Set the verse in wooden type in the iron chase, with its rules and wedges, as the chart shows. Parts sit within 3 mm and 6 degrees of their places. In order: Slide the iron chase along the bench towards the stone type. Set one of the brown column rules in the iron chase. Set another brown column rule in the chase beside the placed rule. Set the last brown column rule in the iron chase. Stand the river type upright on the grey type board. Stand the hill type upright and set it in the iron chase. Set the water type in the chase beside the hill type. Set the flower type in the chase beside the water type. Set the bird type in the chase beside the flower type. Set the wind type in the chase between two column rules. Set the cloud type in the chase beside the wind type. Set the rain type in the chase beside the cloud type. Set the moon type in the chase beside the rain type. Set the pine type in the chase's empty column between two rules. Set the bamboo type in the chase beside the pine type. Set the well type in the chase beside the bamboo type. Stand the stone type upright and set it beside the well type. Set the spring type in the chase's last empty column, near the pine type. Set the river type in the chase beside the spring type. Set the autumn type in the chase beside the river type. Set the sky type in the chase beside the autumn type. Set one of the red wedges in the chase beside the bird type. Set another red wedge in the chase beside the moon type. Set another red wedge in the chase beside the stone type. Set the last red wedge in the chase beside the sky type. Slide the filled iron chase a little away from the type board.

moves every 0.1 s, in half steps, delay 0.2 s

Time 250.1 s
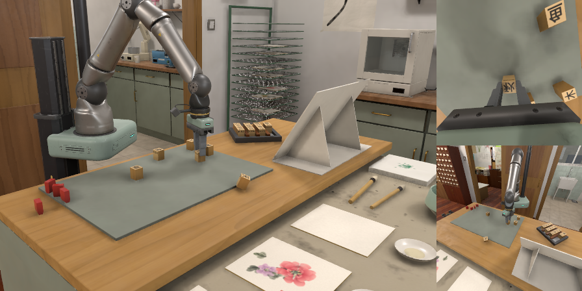C518 R489612567500600500450500587027e434490600

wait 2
R500482500
R500460500
R502438502
R506428505502498500500
R518446520502490500500
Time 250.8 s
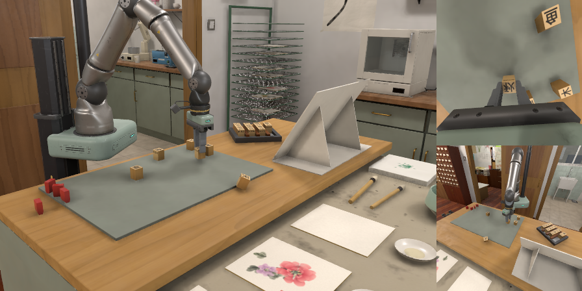C518 R489608567500600500450500587027e431488601

R533472539500482500500
R553490563498474502500
R568498578500468500500
R575502587500464500500e540520526
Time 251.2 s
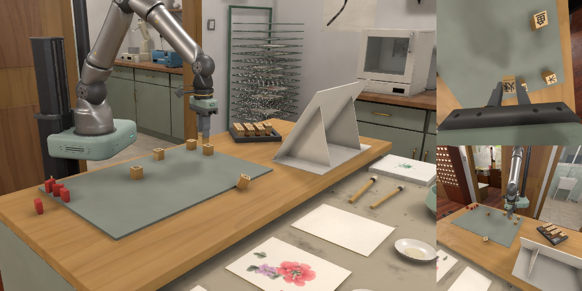C518 R493597571500600500444500583027e427485604

R577500589500462500500e544522528
R578500591500462500500
R577500589500462500500
R577500589500462498500
